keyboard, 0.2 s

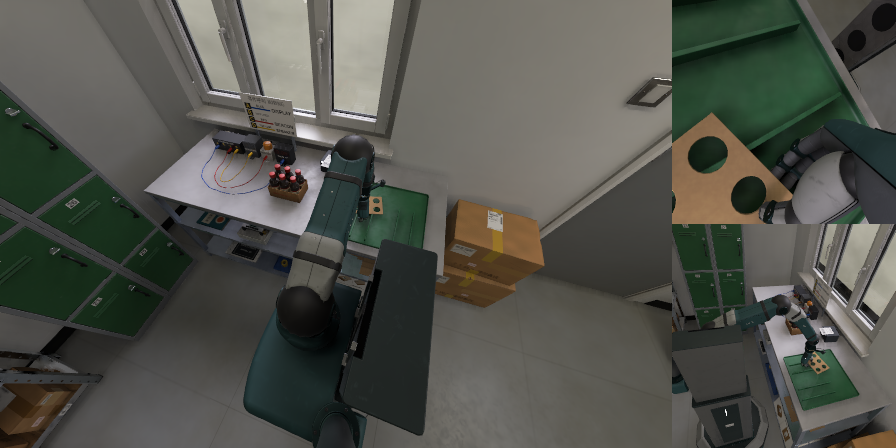R 123 838 675, -1 83 56, -1 56 -83, 22, tips 15 29 125, 24 65 126, 7 67 126. Base. Head -72 54. Camera 1606, 0 81 58, 100 0 0

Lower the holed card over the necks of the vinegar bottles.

> f1 w2
